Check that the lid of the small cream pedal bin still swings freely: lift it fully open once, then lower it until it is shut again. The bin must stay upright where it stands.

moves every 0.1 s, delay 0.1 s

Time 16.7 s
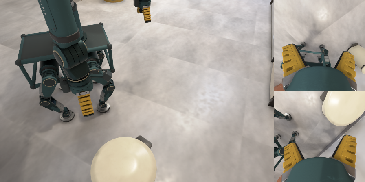C546 R460619351500600500531500405087e456486360 L512618505500600500531500405087e487488512

hold
R500503500 L500503500
R500510500e500510500 L500510500e500510500
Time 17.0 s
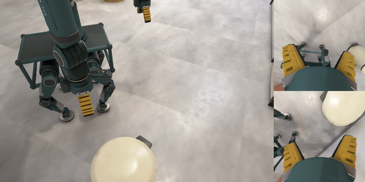C546 R460619350500600500531500405087e456486360 L513618505500600500531500405087e487488512

R500518500e500518500 L500518500e500518500
R500521500e500520500 L500521500e500521500
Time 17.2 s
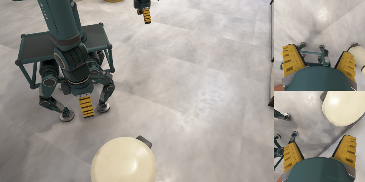C546 R460622351500600500531500405087e456488360 L512621505500600500531500405087e488490512

R500517500e500517500 L500517500e500517500
R500510500e500510500 L500510500e500511500
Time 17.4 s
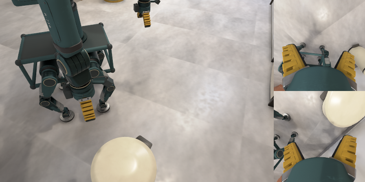C546 R460626351500600500531500405087e456493360 L513625505500600500531500405087e488495512

hold
hold
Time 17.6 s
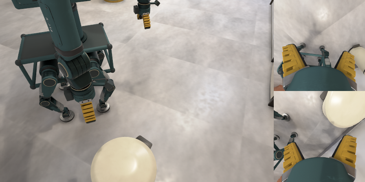C546 R460628351500600500531500405087e456495360 L513627505500600500531500405087e488498512

hold
hold
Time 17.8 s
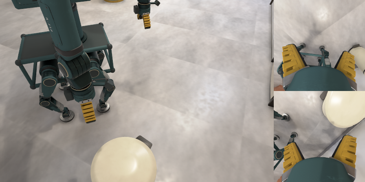C546 R460628351500600500531500405087e456495360 L513627505500600500531500405087e487498512

hold
R506506502496501499460
R514512504491502498460
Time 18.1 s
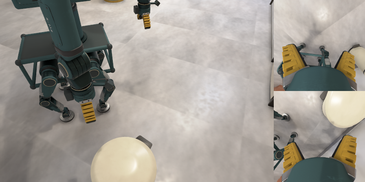C546 R460628351500600500531500405087e456495360 L513627505500600500531500405087e488498512

R522517507487503497460
R525519507484503497500 L500501500
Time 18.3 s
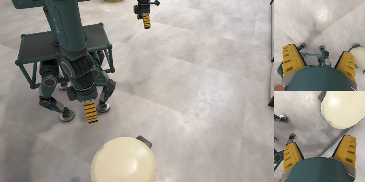C546 R462630351502600494530494405087e463498362 L512627505500600500531500405087e488498512

R525519507483503497465
R527520507482503497500
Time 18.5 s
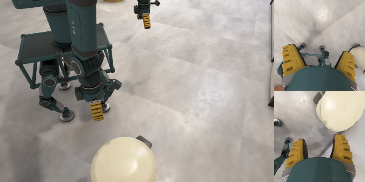C546 R468635353504598483527483405053e475503368 L512627505500600500531500405087e488498512

R526519507482503497500e546533542
R527519507482503497500
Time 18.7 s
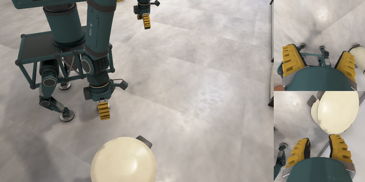C546 R473639354506595471524470408049e487510377 L512627505500600500531500405087e488498512

R527520508482504497500
R527520508482503496500
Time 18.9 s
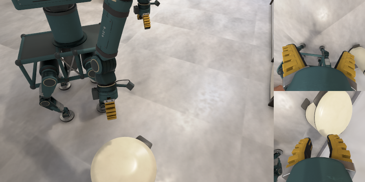C546 R479643356507591458521458412042e496517386 L512627505500600500531500405087e487498512

R526521508483503496500
R526521508483504497500
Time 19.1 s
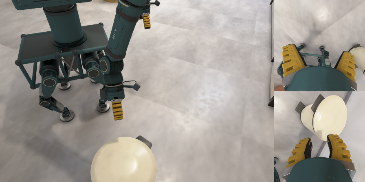C546 R485647357508584447518446418042e502525396 L513627505500600500531500405087e487498512

R526520508482504497500e510540547
R527521509482503496500
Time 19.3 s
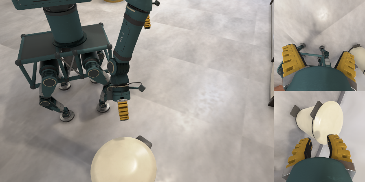C546 R490652358509577437514436424042e506534406 L512627505500600500531500405087e487498512

R526520509483503496500
R525520509483503497500
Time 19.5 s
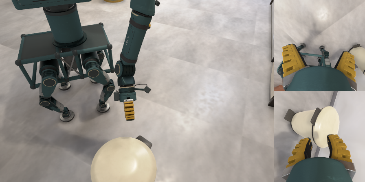C546 R496656360509568427511426433042e507542416 L513627505500600500531500405087e487498512

R521517508486503497500
R514513506490503498500
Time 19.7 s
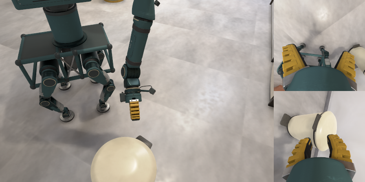C546 R502660362509558419508418443042e505550423 L513627505500600500531500405087e487498512

R508507503
hold
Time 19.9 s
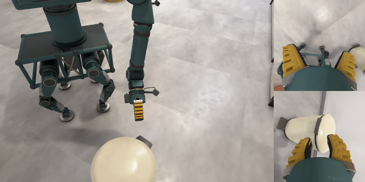C546 R505663363508551414505414449042e503556425 L512627505500600500531500405087e487498512

R500500500
hold
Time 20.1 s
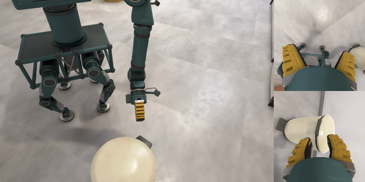C546 R506663363508550414505413450042e502557425 L512627505500600500531500405087e487498512

R500502498
R500509487
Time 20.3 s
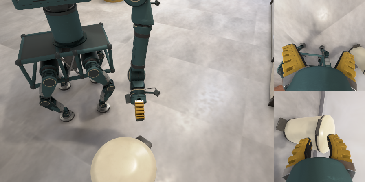C546 R506663363508550414505414450042e503557425 L512627505500600500531500405087e487498512

R501517474499499500500
R502520468
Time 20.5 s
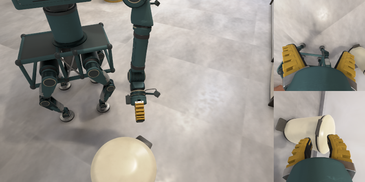C546 R506665361508550414505414450042e501558424 L512627505500600500531500405087e487498512

R502519470
R502513476
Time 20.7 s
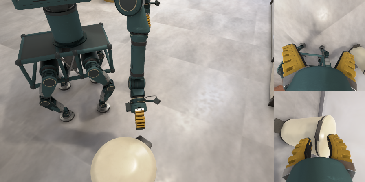C546 R506669354508549413505413451042e495564419 L513627505500600500531500405087e487498512

R502507484501499499500
R501495491501500497500
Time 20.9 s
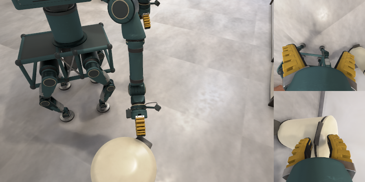C546 R507673349508549413505413451042e490569416 L512627505500600500531500405087e487498512

R499484497501502496500
R498474498501505494500
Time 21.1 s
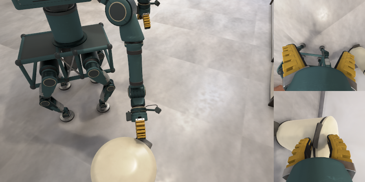C546 R507672346509550414504413450042e490568414 L512627505500600500531500405087e487498512

R496467494501507491500
R493459486501510489500
